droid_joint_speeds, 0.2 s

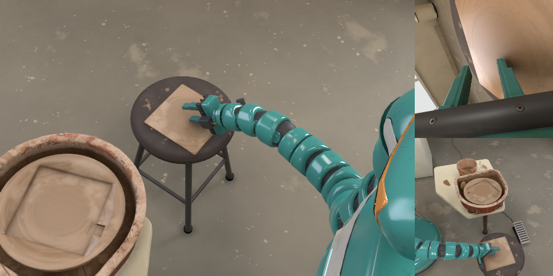R joints -2 3 25 17 76 -10 58, 681 -420 483, 82 1 -57, -57 -1 -82, 38. Torso joints 447. Camera 187 340 1695, 27 -49 -83, -82 -57 7

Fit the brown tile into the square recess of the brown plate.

[0.19, -0.15, 0.10, 0.14, 0.03, 0.04, 0.30, 0.64, 0.000]
